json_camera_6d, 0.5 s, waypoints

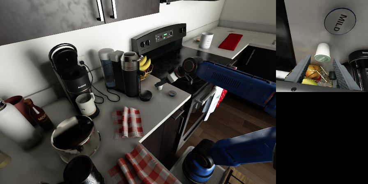R 153 -64 893, -51 29 81, -64 51 -58, 66. Camera 574, -4 -77 -63
{"arm": {"position": [0.153, -0.064, 0.893], "rotation": [0.576, 0.814, 0.074, -0.640, 0.505, -0.579], "gripper": 0.066}}

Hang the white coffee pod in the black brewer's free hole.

{"arm": {"position": [0.153, -0.064, 0.893], "rotation": [0.576, 0.814, 0.074, -0.640, 0.506, -0.579], "gripper": 0.059}}
